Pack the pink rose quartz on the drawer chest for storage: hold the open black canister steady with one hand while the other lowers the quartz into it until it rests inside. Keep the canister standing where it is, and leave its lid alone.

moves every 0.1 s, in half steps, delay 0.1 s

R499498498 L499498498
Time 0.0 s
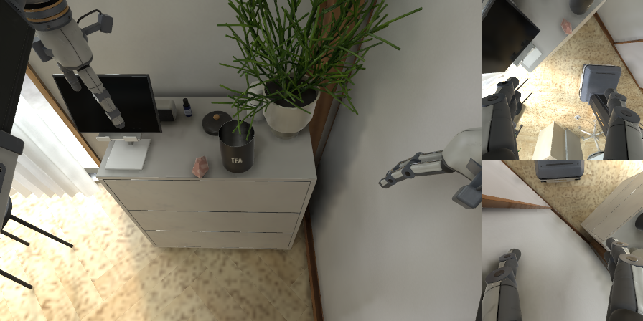C553 R568590296500600500431501572126t500425646i512574647m488574647e555534275 L428583350500600501569500428126t500575645i512426647m488426647e429530326

R499500498 L501500497
R499506498e500510500 L501506497e500508500
R501518497e500520500 L501516497e500520500
R501528497e499530498 L499528498e500530500
R501536497e499538498 L499536498e500538500
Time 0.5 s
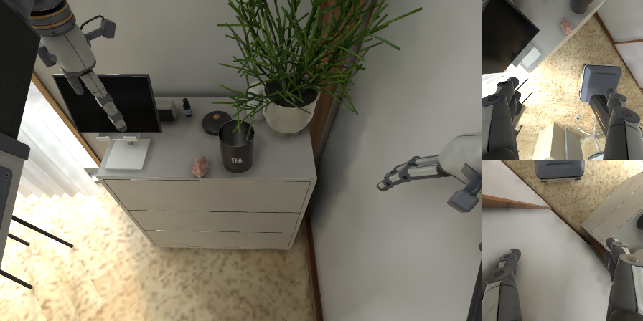C553 R568593296500600499431501572126t500425646i512574647m488574647e555537275 L428586350500600501569500428126t500575645i512426647m488426647e429533326

R499544498e499546498 L499544498e499546498
R499552498e499554498 L499552498e499552498
R499556498e499558498 L501556497e499558498
R499554498e499554498 L500552496e499554498
R501546497e499548498 L501546497e499548498
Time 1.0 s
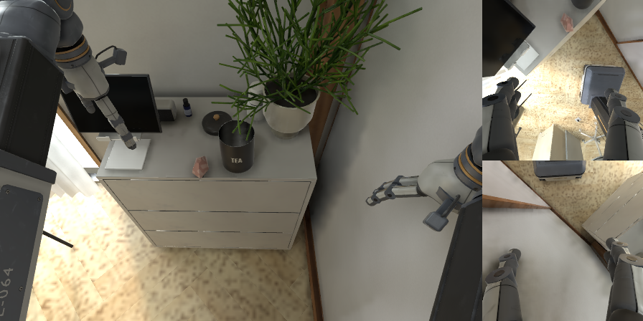C553 R567605296500600499431501572126t500425646i512574647m488574647e555549275 L428598350500600501569500428126t500575645i512426647m488426647e429545326

R501542497e499546498 L499542498e500546500
R499544498e499548498 L499546498e500548500
R499546498e499548498 L499546498e499548498
R499546498e499548498 L499544498e500548500
R501544497e499546498 L499542498e500546500
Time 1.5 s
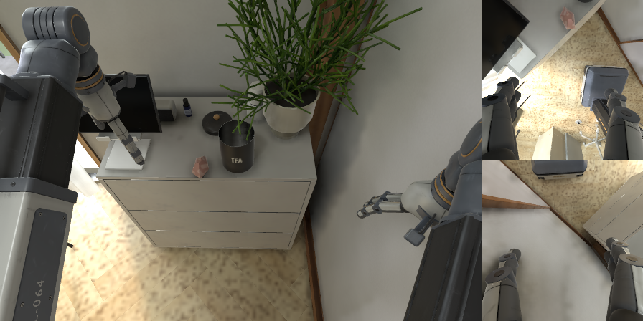C553 R567620296500600499431501572126t500425646i512574647m488574647e555562275 L428612350500600501569500428126t500575645i512426647m488426647e429558326

R501542497e499546498 L501542497e500546500
R499546498e499548498 L501546497e500548500
R499544498e499546498 L501544497e500546500
R499542498e499544498 L499542498e500544500
R501540497e499544498 L499540498e500544500
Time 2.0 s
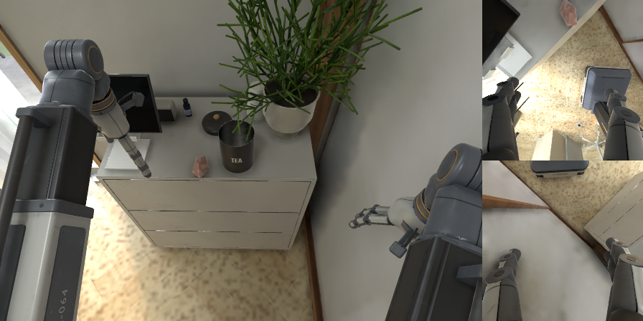C553 R567632296500600499431501572126t500425646i512574647m488574647e555574275 L428624350500600501569500428126t500575645i512426647m488426647e429570326

R499542498e499544498 L499540498e500544500
R499544498e499546498 L499544498e500546500
R499544498e499546498 L499544498e500546500
R501542497e500544500 L499542498e500544500
R501534497e500538500 L501534497e500538500
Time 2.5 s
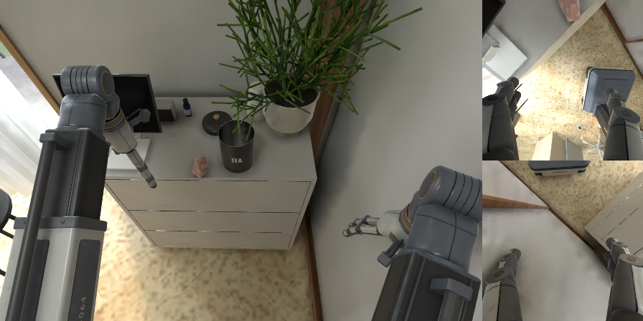C553 R567643296500600499431501572126t500425646i512574647m488574647e555586275 L428635350500600501569500428126t500575645i512426647m488426647e429582326

R499526498e500530500 L501526497e500530500
R499516498e500520500 L501516497e500520500
L499504498
hold
hold
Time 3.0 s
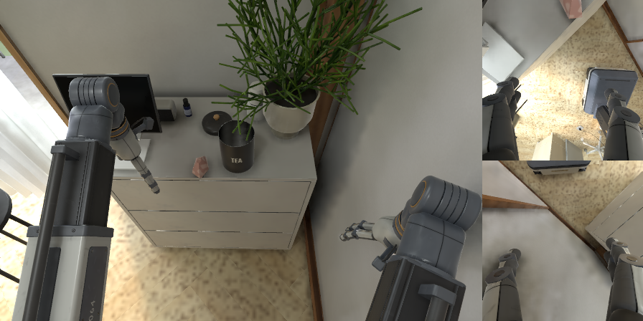C553 R568649296500600499431501572126t500425646i512574647m488574647e555593275 L428641350500600501569500428126t500575645i512426647m488426647e429589326

hold
hold
R493502503505494502500 L504500500502498499500t500496500i500504500m500504500
R483504512510488502500 L508504503504498498500t500488500i500512500m500512500
R469506525517480503500 L515508504506496499500t500488500i500512500m500512500
R456510535525472506500 L519512509508494499500t500490500i500511500m500511500
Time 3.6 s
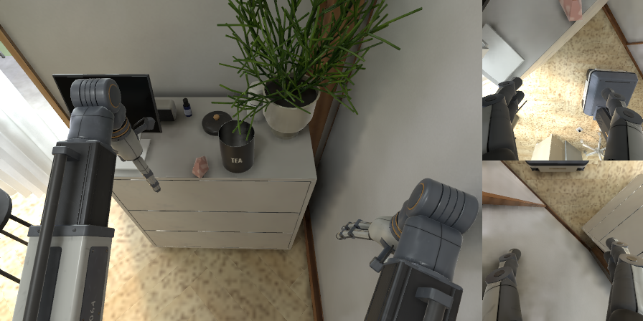C553 R565650298499600504427497568126t500425646i512574647m488574647e554593275 L430642351501600502570501429116t500567646i512434647m488434647e430589326

R445512544534466507500 L526516510512492497500t500498501i500501501m500501501
R435512551537462505500 L531518515514490496500t500488503i500510502m500510502
R428512554541460504500 L539522518515488495500t500501499i500502499m500502499
R425510558543460503500 L544524520517486494500t500500499
R423508558547462501500 L547526521521484493500t500503498i500497499m500497499
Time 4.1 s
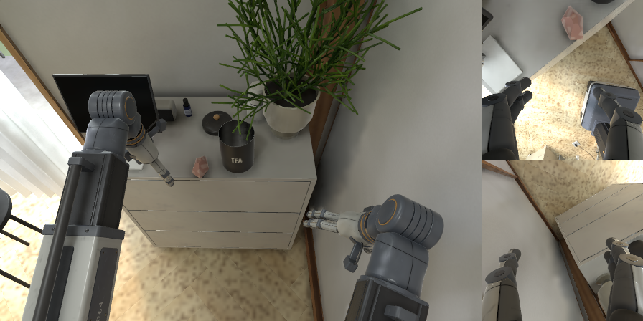C553 R549653312489594532410477537126t500425646i512574647m488574647e545599271 L438647355503599513576506436097t500558647i512444648m488444648e435594323

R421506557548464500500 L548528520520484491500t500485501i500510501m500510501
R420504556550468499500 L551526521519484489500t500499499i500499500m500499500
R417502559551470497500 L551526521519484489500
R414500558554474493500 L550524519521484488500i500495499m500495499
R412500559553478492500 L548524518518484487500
